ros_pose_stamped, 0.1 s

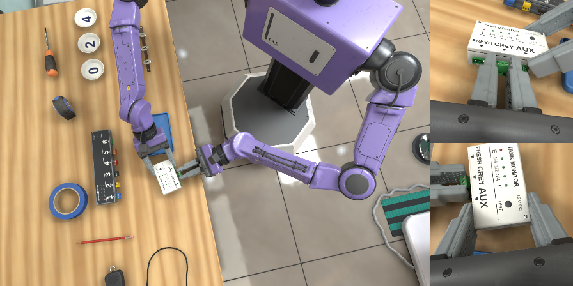R 595 -124 23, 34 61 -71, 87 -49 0, 60. L 575 -60 19, 84 -48 -26, -49 -87 0, 15. Camera 616 103 994, -18 -14 -97, -61 79 0
right_pose: {position: {x: 0.5952, y: -0.1243, z: 0.0228}, orientation: {x: -0.798, y: -0.470, z: -0.326, w: 0.191}}
right_gripper: {position: 0.0595}
left_pose: {position: {x: 0.5747, y: -0.0600, z: 0.0190}, orientation: {x: 0.769, y: -0.203, z: 0.587, w: 0.155}}
left_gripper: {position: 0.0151}

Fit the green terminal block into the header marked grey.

right_pose: {position: {x: 0.5864, y: -0.1168, z: 0.0215}, orientation: {x: -0.788, y: -0.486, z: -0.316, w: 0.207}}
right_gripper: {position: 0.0494}
left_pose: {position: {x: 0.5830, y: -0.0644, z: 0.0188}, orientation: {x: 0.767, y: -0.202, z: 0.588, w: 0.155}}
left_gripper: {position: 0.0000}
